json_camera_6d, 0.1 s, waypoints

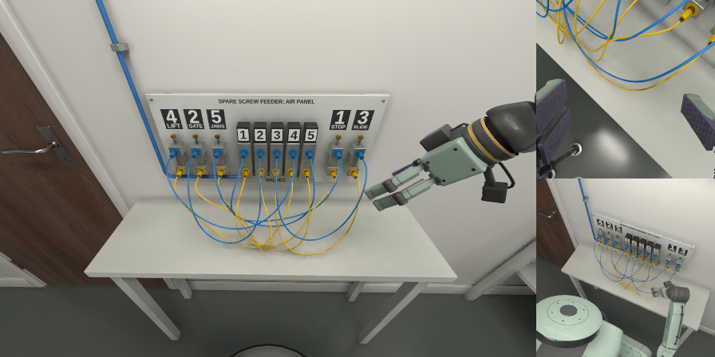R 241 15 408, -38 42 83, 73 -41 54, 100. Base. Head 0 38. Camera 555, 0 -79 -61
{"arm": {"position": [0.241, 0.015, 0.408], "rotation": [-0.568, -0.809, 0.151, 0.732, -0.413, 0.542], "gripper": 0.100}, "base": [0.000, 0.000, 0.000], "head": [0.000, 0.661]}

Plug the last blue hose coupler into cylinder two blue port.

{"arm": {"position": [0.315, 0.039, 0.378], "rotation": [-0.594, -0.800, 0.080, 0.680, -0.447, 0.581], "gripper": 0.100}, "base": [0.000, 0.000, 0.000], "head": [-0.006, 0.661]}
